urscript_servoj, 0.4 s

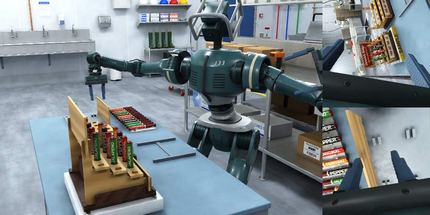R joints 121 108 -103 97 -88 104 -68, 283 -573 144, 9 15 -99, 87 -50 0, 52. L joints 21 72 31 82 -44 109 -152, 345 445 366, 28 -90 -34, 14 39 -91, 110. Torso joints 359. Base. Camera 1508 763 567, -77 -58 -26, -59 80 -2
servoj([2.1130, 1.8843, -1.8049, 1.6944, -1.5327, 1.8099, -1.1950]) # right
rq_move(135) # right
servoj([0.3635, 1.2509, 0.5446, 1.4345, -0.7613, 1.9074, -2.6469]) # left
rq_move(0) # left
set_torso([0.359])
set_base([0.000, 0.000, 0.0000])

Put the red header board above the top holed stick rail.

servoj([1.8478, 2.0087, -1.6109, 1.5453, -1.4897, 1.7652, -1.4820]) # right
servoj([0.3628, 1.2489, 0.5452, 1.4349, -0.7634, 1.9079, -2.6477]) # left
set_base([0.000, 0.000, -0.0001])
